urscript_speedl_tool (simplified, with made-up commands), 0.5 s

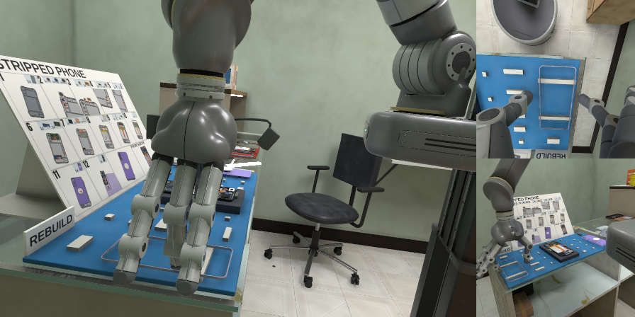R -46 186 374, 0 100 0, -11 0 -99, 86, tips 0 -55 176, 30 125 157, 0 54 178, -30 125 157. Base. Camera 240, 2 21 98, 100 -10 0

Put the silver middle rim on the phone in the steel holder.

speedl(in_tool([0.002, 0.003, 0.003, 0.00, 0.00, 0.00]), a=5)
rq_move(112)
set_thumb([0.000, 0.000, 0.000])
set_index([0.000, 0.000, 0.000])
set_middle([0.000, 0.000, 0.000])
set_ring([0.000, 0.000, 0.000])
set_base([0.000, 0.000, 0.000])
